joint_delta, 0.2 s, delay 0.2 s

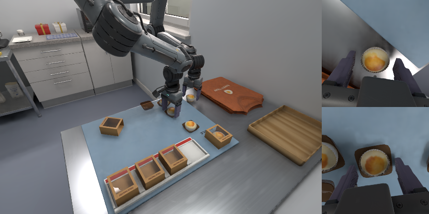R joints 57 4 -112 84 -61 -30 80, 289 20 41, 0 0 -100, 100 -3 0, 73. L joints -25 5 -2 106 -20 -81 -50, 269 227 29, 0 0 -100, -96 -27 0, 74. Torso joints 603. Base. Camera 688 -473 532, -55 58 -59, 72 69 1

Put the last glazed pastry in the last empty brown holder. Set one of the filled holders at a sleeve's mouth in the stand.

R495499497491509500492485 L500500500499501502499468 B500500500
